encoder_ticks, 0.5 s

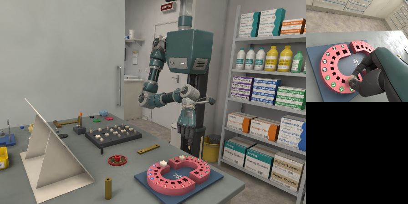R joints 20 -1 -86 108 -8 -85 51, 237 249 120, -1 2 -100, 78 62 0, 1, tips 15 35 124, 17 58 125, 7 45 63, -10 42 56, -22 41 51. Torso joints 906. Base. Camera 868 760 459, -62 -76 -21, -78 62 4
2271,2037,1066,3279,1952,1077,2628,1,15,35,124,17,58,125,7,45,63,-10,42,56,-22,41,51,906,0,0,2048

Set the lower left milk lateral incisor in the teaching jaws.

2232,1984,1053,3198,1866,1043,2728,0,16,44,122,18,50,123,7,44,63,-10,42,57,-21,41,51,907,0,0,2048
